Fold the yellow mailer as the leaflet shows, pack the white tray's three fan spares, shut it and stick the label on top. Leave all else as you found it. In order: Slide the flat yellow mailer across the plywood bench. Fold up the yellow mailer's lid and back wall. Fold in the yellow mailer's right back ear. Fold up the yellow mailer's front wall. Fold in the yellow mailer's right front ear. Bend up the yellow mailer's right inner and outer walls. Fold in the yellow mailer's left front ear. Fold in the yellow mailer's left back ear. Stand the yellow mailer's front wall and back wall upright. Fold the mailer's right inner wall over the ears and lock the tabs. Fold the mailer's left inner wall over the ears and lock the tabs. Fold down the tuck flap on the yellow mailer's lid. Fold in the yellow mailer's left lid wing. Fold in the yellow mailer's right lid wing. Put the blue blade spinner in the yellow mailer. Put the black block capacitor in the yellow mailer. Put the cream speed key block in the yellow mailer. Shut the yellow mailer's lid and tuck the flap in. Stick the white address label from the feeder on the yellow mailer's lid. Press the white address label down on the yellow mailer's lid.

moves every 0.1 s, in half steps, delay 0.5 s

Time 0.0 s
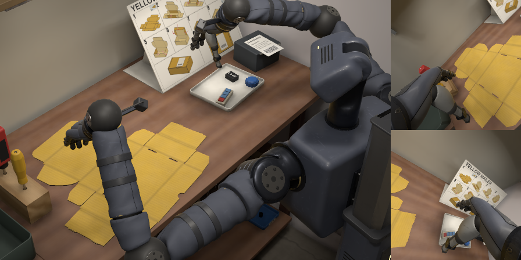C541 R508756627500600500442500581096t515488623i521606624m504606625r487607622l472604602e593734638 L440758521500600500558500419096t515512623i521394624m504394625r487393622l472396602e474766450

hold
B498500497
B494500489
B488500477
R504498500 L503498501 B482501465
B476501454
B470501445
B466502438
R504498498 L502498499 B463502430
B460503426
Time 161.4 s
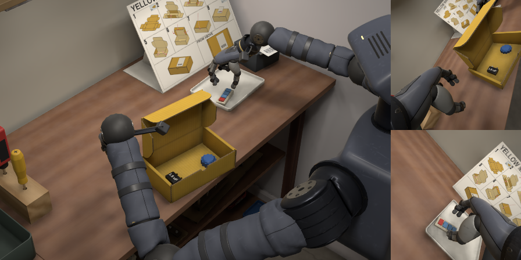C541 R524793644500600500409500541043t515518624i524576626m506576625r490540566l478539559e618751601 L456772530501600500519500402050t515486625i523421625m506420625r490460566l479461559e484764443

R502528504500498500500
R505554506
R506554504
R503538501
R500530500
R499528498
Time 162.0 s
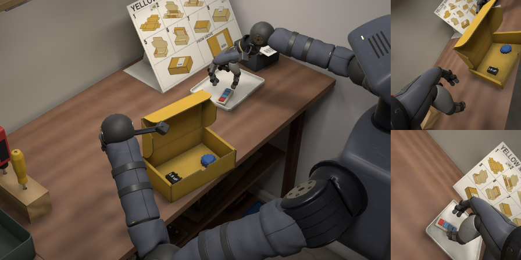C541 R524793644500600500409500541043t515518624i524576626m506576625r490540566l478539559e618751601 L456772530501600500519500402050t515486625i523421625m506420625r490460566l479461559e484764443

R500516500
R501506502
Rm500501500
hold
hold
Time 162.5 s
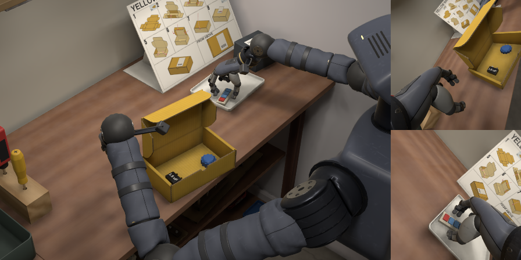C541 R524805645500600500408500540043t515518624i524576626m506576625r490540566l478539559e617755599 L456772530501600500519500402050t515486625i523421625m506420625r490460566l479461559e484764443

hold
Rt500508500i500491500m500491500
Rt500512500i500487500m500488500
Rt500512500i500486500m500488500
Rt500511500i500493500m500493500
Rt500504499i499497499m500499499
Rt501512496i498494497m499496497r500500497l501500498
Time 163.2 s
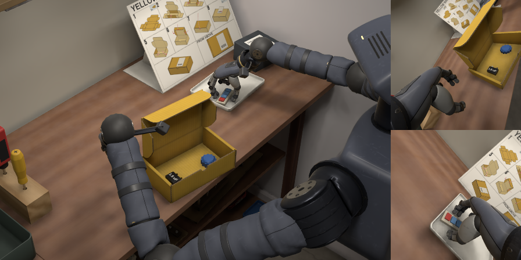C541 R524807645500600500408500540043t515518624i524576626m506576625r490540566l478539559e617756599 L456772530501600500519500402050t515486625i523421625m506420625r490460566l479461559e484764443

Rt502519493i498490496m499491495
Rt502520493r500500497l501501497
Rt502521494i499488497m500491497r500500497
Rr500500497l500500498
Rr500500497l500500498
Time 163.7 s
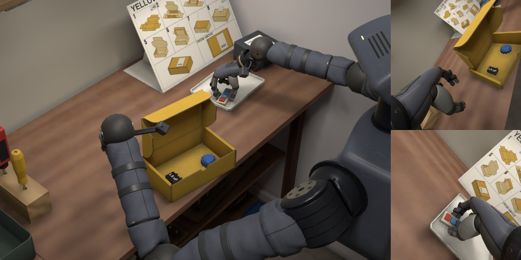C541 R524806645500600500408500540026t515525625i524567626m507567626r490540566l478539559e617756599 L456772530501600500519500402050t515486625i523421625m506420625r490460566l479461559e484764443

Rr500500497l500500498
hold
R500488500r500501497l500501498
R500466500e507482510
R501434497
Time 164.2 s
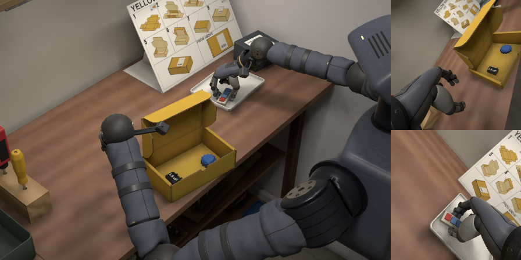C541 R524807645500600500408500540025t515526624i524566626m506566625r490540561l479540555e617756599 L456772530501600500519500402050t515486625i523421625m506420625r490460566l479461559e484764443

R502408490r499501499l500501499
R509410469503496501500
R520436435505492502500
R530466410506490504500r500502499l500500499
R531484398507488505500
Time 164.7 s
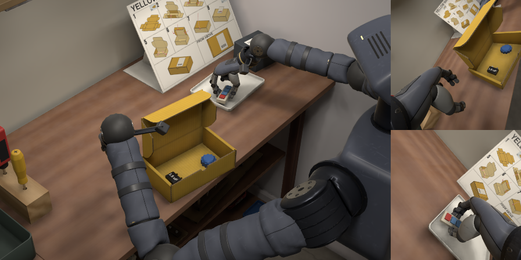C541 R525802645500600500408500540024t515526624i524566626m506566625r490541557l478541552e617754599 L456772530501600500519500402050t515486625i523421625m506420625r490460566l479461559e484764443

R532496396506488504500
R531500394504488505500
R531500394504488505500e550500494
R533500393506486504500e544496494
R531500394506486504500e535498494
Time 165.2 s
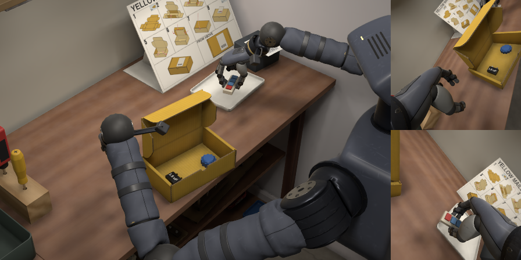C541 R529785630498600505406496535024t515526624i524566626m506566625r490543556l478542551e628750602 L456772530501600500519500402050t515486625i523421625m506420625r490460566l479461559e484764443

R528500393506488504500
R512498396504490505500
R484498399504492503500
R455500406
R433500417
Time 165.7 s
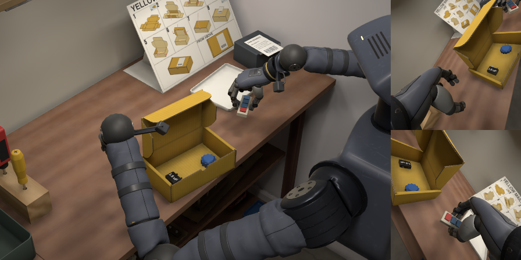C541 R537785602493599511403490523024t515526624i524566626m506566625r490543556l478542551e642750601 L456772530501600500519500402050t515486625i523421625m506420625r490460566l479461559e484764443

R419502428496498497500
R410502439493496495500
R405502450489494492500
R399502462488494488500
R403518478488494488500
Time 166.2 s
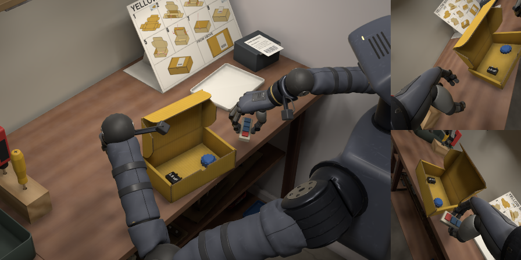C541 R534785576489598514402487516024t515526624i524566626m506566625r490543556l478542551e637757598 L456772530501600500519500402050t515486625i523421625m506420625r490460566l479461559e484764443

R417544494489494490500
R443570505491496495500e469512477
R470588512e498522481
R489582514
R499560507
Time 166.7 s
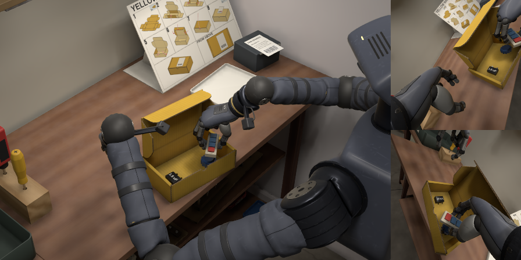C541 R506787562498600504401497512024t515526624i524566626m506566625r490543556l478542551e601763590 L456772530501600500519500402050t515486625i523421625m506420625r490460566l479461559e484764443

R501532502
hold
hold
hold
R501500502
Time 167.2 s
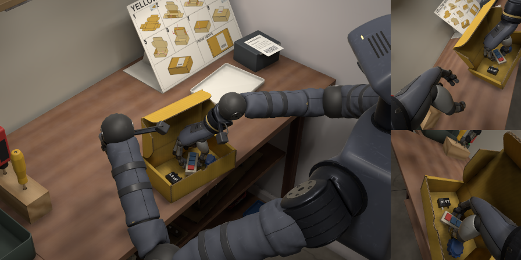C541 R498804563500600500401500511024t515526624i524566626m506566625r490543556l478542551e597767586 L456772530501600500519500402050t515486625i523421625m506420625r490460566l479461559e484764443

hold
R504500503
hold
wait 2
Rt501511498i499494499m500495499
Rt500501500i500500501m500499500
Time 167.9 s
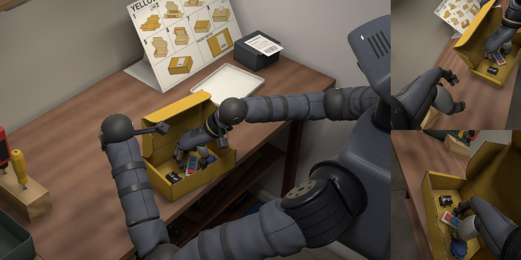C541 R498807563500600500401500511024t515526624i524566626m506566625r490543556l478542551e598769585 L456772530501600500519500402050t515486625i523421625m506420625r490460566l479461559e484764443

Rt500499500i500502500m500502500
R500500500t500498500i500503500m500503500
Rt500497499i500504499m500504499
Rt500495500i500507500m500505500r500499502l500499501
Rt500497500i500506500r500496504l501498505
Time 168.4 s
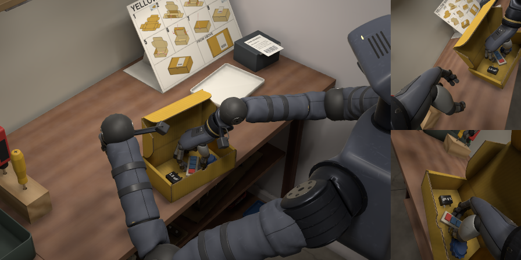C541 R498807564500600500401500511025t515525624i524566626m507566625r490543556l478542551e599769585 L456772530501600500519500402050t515486625i523421625m506420625r490460566l479461559e484764443

Ri500503500r500499505l501499504
Rr500499503l501498504
Rr500501504l501499504
R500488500l500499504 L503504501502496495500
R500466500r500501503 L507510501506488484500
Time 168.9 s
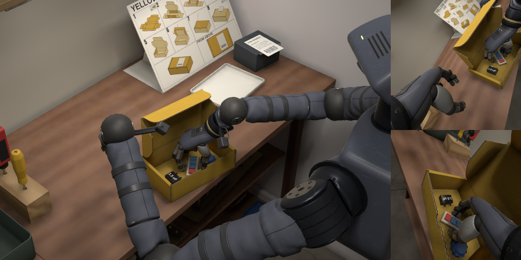C541 R498807564500600500401500511036t515520624i524572626m507572625r490542557l478541551e599769585 L456772530501600500519500402050t515486625i523421625m506420625r490460566l479461559e484764443

R501450497r500500502 L512516501510480475500
R505448493 L512516503511478472500
R510450489r500499501 L512516503510480471500
R515452484r500499501 L512516503508480471500
R515454481501502502500 L512516503509480473500
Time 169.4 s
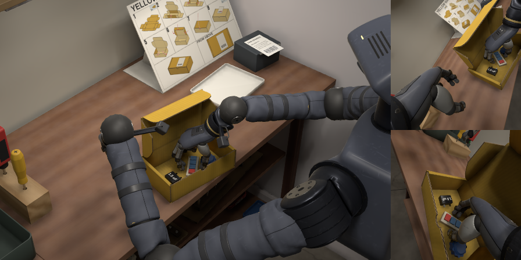C541 R498805564500600500401500511038t515520624i524574626m507573625r490541563l478539558e599768585 L457773531504600501521500402050t515486625i523421625m506420625r490460566l479461559e485764443

R517454481501506506500 L515516504511480472500
R522456481502508508500 L515516504511478472500
R523462482503510510500 L514516502509478473500
R521466483502512513500 L512514503509480473500
R518470482502512514500e509502505 L513516505511480472500
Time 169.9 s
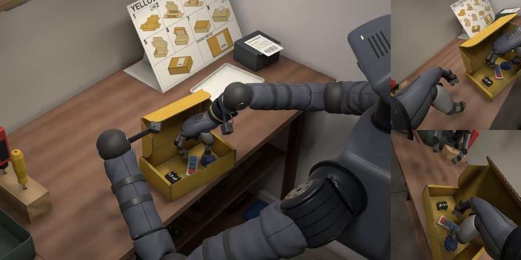C541 R500792561499600500401499511038t515520624i524574626m507573625r490540566l478539559e597764588 L461777532528595513540501408050t515486625i523421625m506420625r490460566l479461559e489770442

R517472485504512513500 L513516505511480472500
R517474485503512512500 L515516504508480471500
R517474485502512513500 L515514504508480471500
R517474485502510514500 L516516506511480472500
R514480489503508510500 L512512503507484479500
